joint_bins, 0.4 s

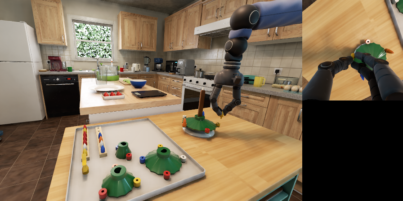R joints 120 63 -123 130 -76 6 118, 572 -370 125, 2 3 -100, 81 58 4, 0, tips 0 -10 177, 15 14 179, -15 5 176. Torso joints 662. Base. Camera 370 261 318, 69 -67 -26, -69 -72 3

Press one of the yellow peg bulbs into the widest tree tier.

123 132 127 118 129 124 115 1 128 128 128 128 128 128 128 128 128 128 128 128 128
